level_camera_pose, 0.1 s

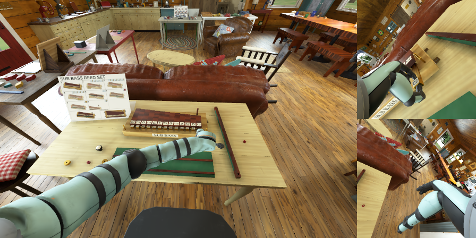R 475 141 321, 0 100 0, 53 0 85, 81, tips 13 -10 103, 18 89 104, 3 90 105. L 116 594 400, -1 99 12, 4 12 -99, 6, tips 14 -26 90, 15 -50 92, 6 -38 53. Base. Camera 1449, 0 73 69, 100 1 0
R619535330500600500553500585081t500500500i500500500m500500500 L529649350499599512504512401006t500500500i500500500m500500500 B500500500

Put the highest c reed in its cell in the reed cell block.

L529649352499599513504513401000t501493497i501507497m500500501
